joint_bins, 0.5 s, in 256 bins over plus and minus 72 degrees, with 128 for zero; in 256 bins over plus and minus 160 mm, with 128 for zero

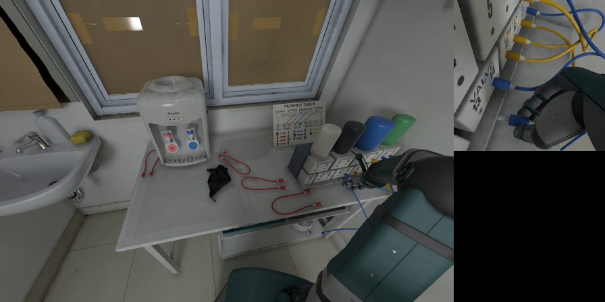R joints 33 27 104 21 54, 565 -291 792, 32 37 -87, 23 -92 -31, 7, tips 14 34 124, 21 58 126, 3 56 126. Torso joints 437. Base. Camera 22 190 1397, 73 15 -66, 20 -98 0

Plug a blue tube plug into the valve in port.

127 127 133 117 132 0 128 128 128 128 128 128 128 128 128 128 128 128 128
